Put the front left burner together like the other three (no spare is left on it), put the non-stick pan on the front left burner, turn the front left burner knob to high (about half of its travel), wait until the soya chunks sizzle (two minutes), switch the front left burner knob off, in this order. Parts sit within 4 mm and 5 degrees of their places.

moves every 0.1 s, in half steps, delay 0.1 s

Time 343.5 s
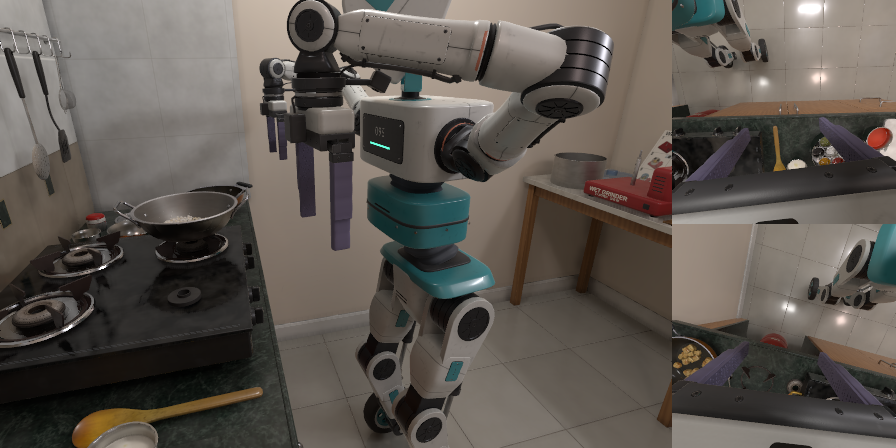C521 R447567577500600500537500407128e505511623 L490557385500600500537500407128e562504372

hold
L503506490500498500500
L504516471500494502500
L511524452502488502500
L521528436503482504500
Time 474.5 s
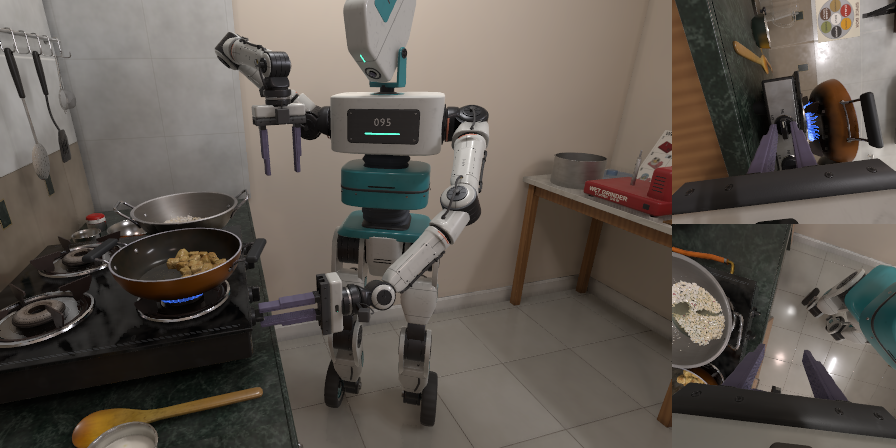C521 R459565509500600500593500538069e419487572 L453622426403501474499400500024e571580478

hold
hold
hold
hold
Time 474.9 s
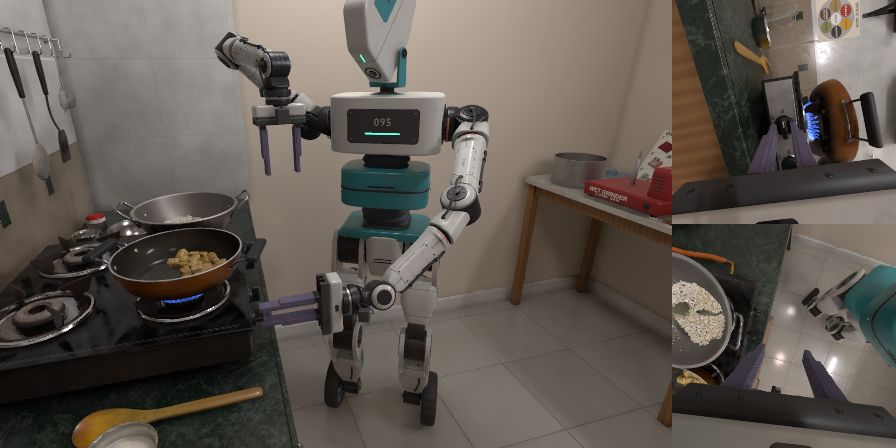C521 R459565509500600500593500538069e419487572 L453622426403501474499400500024e571580478

hold
hold
hold
hold
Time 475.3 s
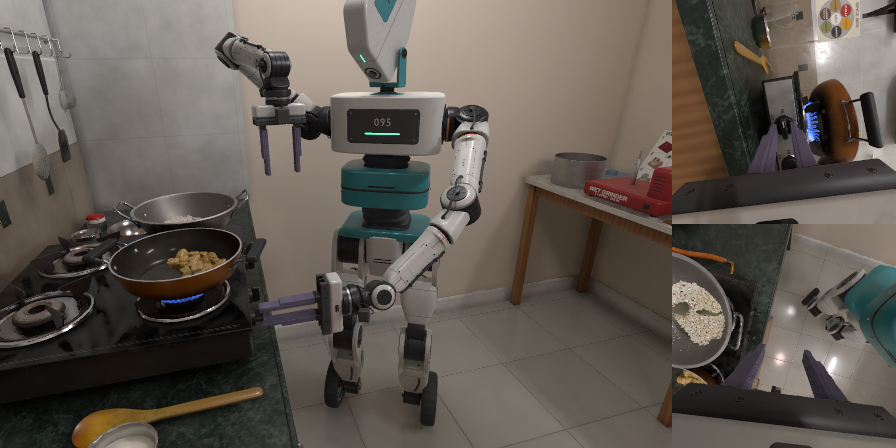C521 R459565509500600500593500538069e419487572 L453622426403501474499400500024e571580478

hold
hold
hold
hold
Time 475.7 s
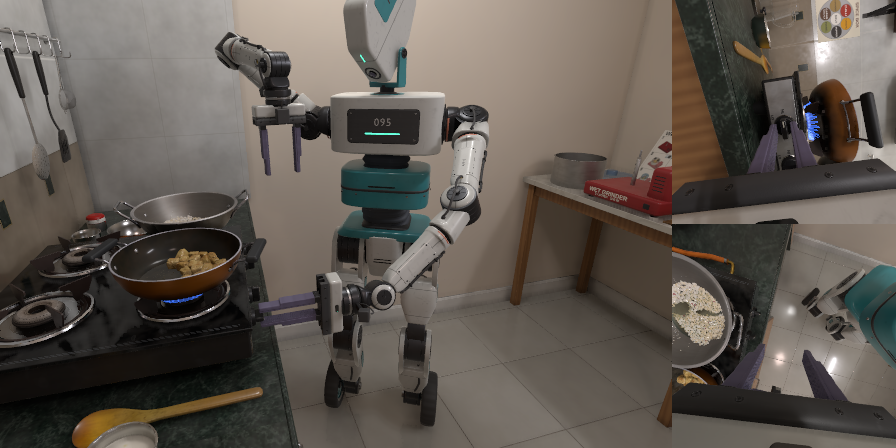C521 R459565509500600500593500538069e419487572 L453622426403501474499400500024e571580478

hold
hold
hold
hold
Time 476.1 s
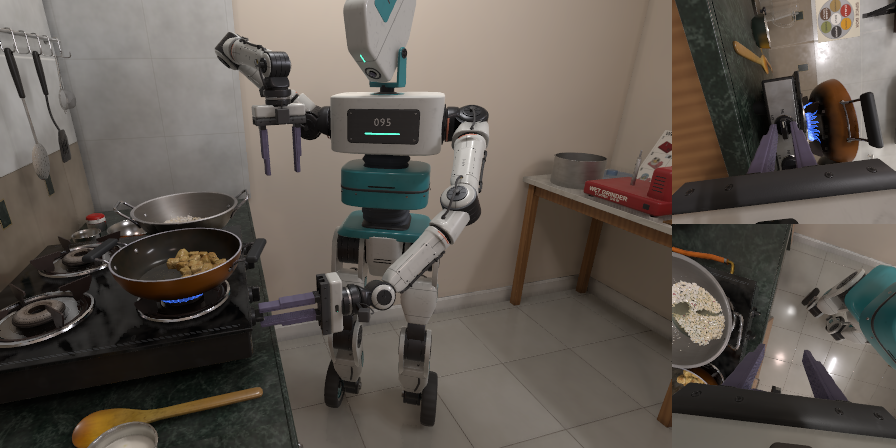C521 R459565509500600500593500538069e419487572 L453622426403501474499400500024e571580478

hold
hold
hold
hold
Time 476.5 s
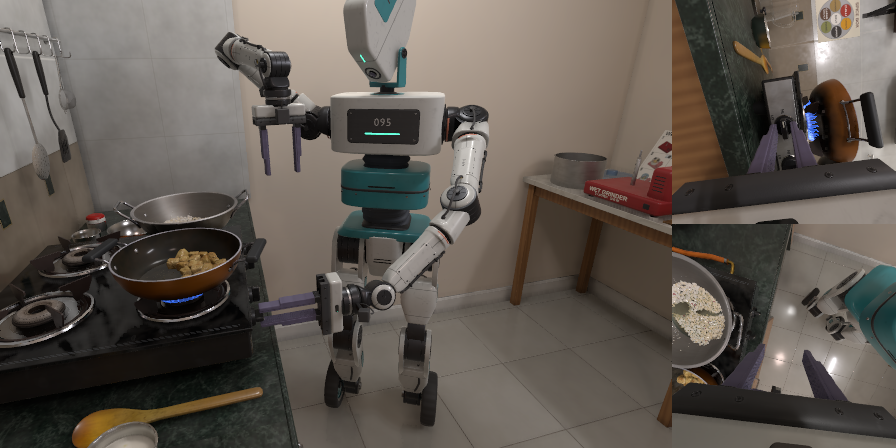C521 R459565509500600500593500538069e419487572 L453622426403501474499400500024e571580478

hold
hold
hold
hold
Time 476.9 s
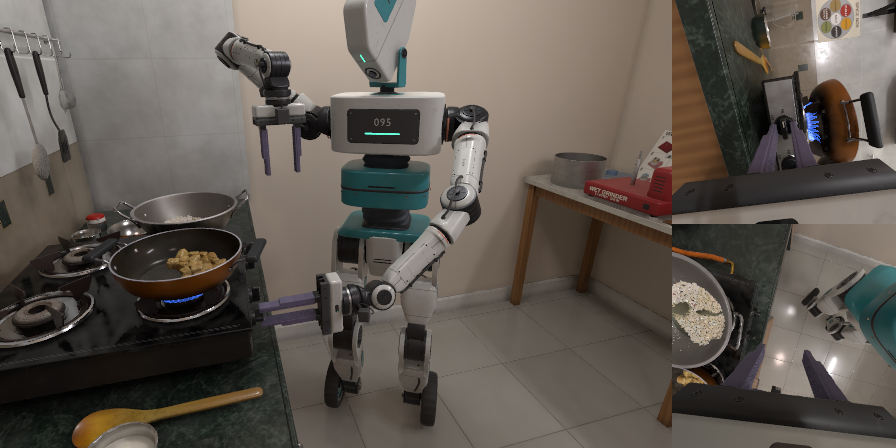C521 R459565509500600500593500538069e419487572 L453622426403501474499400500024e571580478

hold
hold
hold
hold
